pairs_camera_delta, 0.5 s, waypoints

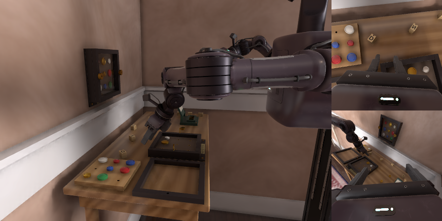R 235 -245 1101, -87 43 -24, -45 -51 73, 110. L -72 112 850, -49 77 42, 41 -22 88, 39. Base. Camera 383, 0 -97 -25

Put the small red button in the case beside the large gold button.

R: position x=+0 y=+0 z=+0 | L: position x=-90 y=+26 z=-85 rotation rx=+0.2 ry=-3.7 rz=-0.3 | base forward=+0 left=+0 turn_left=+0.0
